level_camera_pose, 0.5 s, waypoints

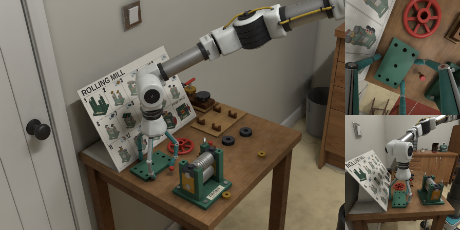R -105 959 1184, 0 100 0, 72 0 -69, 99, tips 0 -78 200, 39 23 200, -39 23 199. Base. Camera 972, -3 54 84, 100 6 0
R474740546500600500572500431099t500500500i500500500m500500500 B500500500

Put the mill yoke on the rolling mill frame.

R474740546500600500572500431076t500538500
